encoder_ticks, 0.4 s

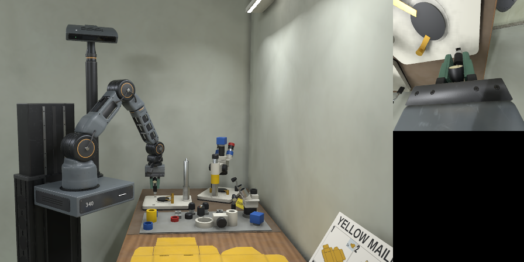R joints -81 35 116 0 29 133, 120 397 881, 0 -1 -100, -78 -62 0, 20. Torso joints 546. Base. Camera 1277 -910 1306, -57 82 -9, 82 57 1
1123,2445,3372,2050,2379,3558,20,546,0,0,2048

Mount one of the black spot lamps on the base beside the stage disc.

1122,2465,3367,2052,2361,3558,0,546,0,0,2048
